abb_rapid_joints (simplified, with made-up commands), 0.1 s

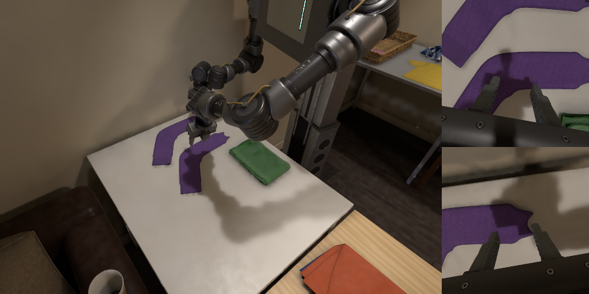R joints -8 13 -20 109 68 -95 25, 341 -311 860, 11 -4 -99, -94 -34 -9, 52. L joints 56 5 -95 80 -52 -28 64, 438 -62 889, 8 -34 -94, -100 -7 -6, 50. Torso joints 940. Base. Camera 702 740 1627, -31 -67 -68, -91 42 0
T_ROB_R: MoveAbsJ [-7.9,13.3,-20.4,109.2,68.1,-95.4,25.2], v10, fine, tool0;
T_ROB_R: g_MoveTo 51.6;
T_ROB_L: MoveAbsJ [56.4,5.2,-95.4,80.3,-52.0,-28.0,64.5], v10, fine, tool0;
T_ROB_L: g_MoveTo 50.2;
Set_torso [939.6];
Set_base [0.0,0.0,0.0];

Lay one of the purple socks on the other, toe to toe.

T_ROB_R: MoveAbsJ [-7.2,14.3,-21.5,108.8,67.9,-96.7,26.8], v50, fine, tool0;
T_ROB_L: MoveAbsJ [54.6,5.2,-93.2,77.5,-48.4,-30.8,67.8], v150, fine, tool0;
